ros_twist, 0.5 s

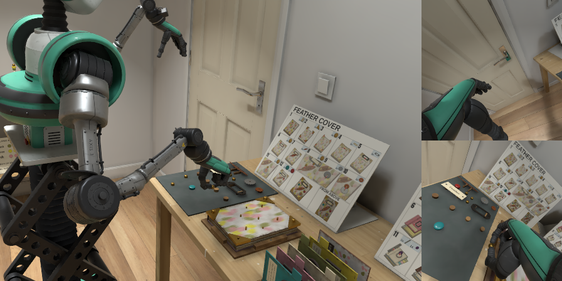R 376 -286 68, -1 1 -100, 99 -10 -1, 1, tips 17 35 106, 20 58 108, 6 44 63, -10 42 57, -22 41 51. L 537 259 382, 0 0 -100, -100 0 0, 96, tips 15 12 123, 21 -106 124, 4 -106 125, -13 -107 122, -28 -104 102. Base. Camera -260 -1100 651, 56 74 -38, 81 -58 7

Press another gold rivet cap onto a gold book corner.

right_twist: {linear: {x: -0.057, y: -0.248, z: 0.001}, angular: {x: -0.02, y: 0.00, z: -0.37}}
right_gripper: {position: 0.000}
right_thumb: {thumb_x: 0.000, thumb_y: 0.000, thumb_z: 0.000}
right_index: {index_x: 0.000, index_y: 0.000, index_z: 0.000}
right_middle: {middle_x: 0.000, middle_y: 0.000, middle_z: 0.000}
right_ring: {ring_x: 0.001, ring_y: 0.003, ring_z: -0.002}
right_little: {little_x: 0.000, little_y: 0.000, little_z: 0.000}
left_twist: {linear: {x: 0.000, y: 0.000, z: 0.000}, angular: {x: 0.00, y: 0.00, z: 0.00}}
left_gripper: {position: 0.096}
left_thumb: {thumb_x: 0.000, thumb_y: 0.000, thumb_z: 0.000}
left_index: {index_x: 0.000, index_y: 0.000, index_z: 0.000}
left_middle: {middle_x: 0.000, middle_y: 0.000, middle_z: 0.000}
left_ring: {ring_x: 0.000, ring_y: 0.000, ring_z: 0.000}
left_little: {little_x: 0.000, little_y: 0.000, little_z: 0.000}
cmd_vel: {linear: {x: 0.000, y: 0.000}, angular: {z: 0.000}}
